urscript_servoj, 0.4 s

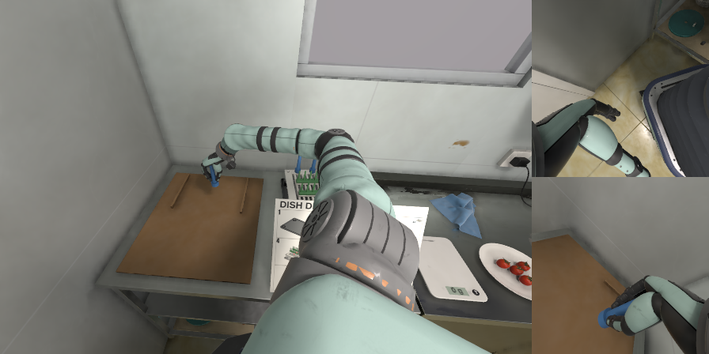R joints 27 77 -33 84 104 -52 -3, 493 -459 991, 0 0 -100, 93 36 0, 9, tips 13 27 104, 17 49 106, 4 48 105. L joints -10 12 -7 45 43 -44 20, 87 275 537, -56 -40 -73, -67 -29 68, 81, tips 13 10 103, 18 -89 104, 3 -90 105. Torso joints 358. Base. Head -58 41. Camera 50 -74 1497, 38 -65 -66, -85 -52 2
servoj([0.4743, 1.3360, -0.5782, 1.4677, 1.8148, -0.9106, -0.0534]) # right
rq_move(227) # right
set_thumb([0.013, 0.027, 0.104]) # right
set_index([0.017, 0.049, 0.106]) # right
set_middle([0.004, 0.048, 0.105]) # right
servoj([-0.1769, 0.2032, -0.1258, 0.7856, 0.7483, -0.7710, 0.3553]) # left
rq_move(0) # left
set_thumb([0.013, 0.010, 0.103]) # left
set_index([0.018, -0.089, 0.104]) # left
set_middle([0.003, -0.090, 0.105]) # left
set_torso([0.358])
set_base([0.000, 0.000, 0.0000])
set_head([-1.0194, 0.7085])

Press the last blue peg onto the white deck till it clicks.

servoj([0.3904, 1.3819, -0.5140, 1.4134, 1.9462, -0.9160, -0.2095]) # right
rq_move(255) # right
set_thumb([0.014, 0.040, 0.100]) # right
set_index([0.017, 0.039, 0.102]) # right
set_middle([0.004, 0.044, 0.103]) # right
set_base([0.000, 0.000, -0.0002])
